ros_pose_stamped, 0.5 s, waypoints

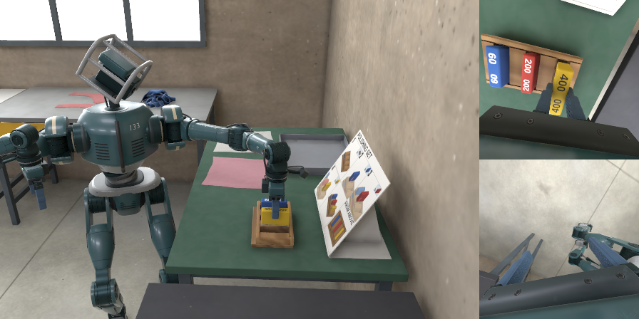R 347 -268 156, 0 -1 -100, -95 -31 0, 110. L 582 446 108, -1 0 -100, 94 -34 -1, 25. Base. Camera 1651 7 830, -87 26 -42, 29 96 -1
right_pose: {position: {x: 0.3467, y: -0.2681, z: 0.1558}, orientation: {x: 0.810, y: -0.586, z: 0.005, w: 0.005}}
right_gripper: {position: 0.1100}
left_pose: {position: {x: 0.5821, y: 0.4456, z: 0.1079}, orientation: {x: -0.820, y: -0.573, z: 0.006, w: 0.003}}
left_gripper: {position: 0.0248}
base: {forward: 0.0000, left: 0.0000, turn_left: 0.000}

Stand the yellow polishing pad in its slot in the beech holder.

right_pose: {position: {x: 0.3466, y: -0.2678, z: 0.1562}, orientation: {x: 0.810, y: -0.586, z: 0.004, w: 0.005}}
left_pose: {position: {x: 0.5819, y: 0.4456, z: 0.0975}, orientation: {x: -0.819, y: -0.573, z: 0.005, w: 0.003}}
left_gripper: {position: 0.0117}
base: {forward: 0.0001, left: 0.0003, turn_left: 0.001}
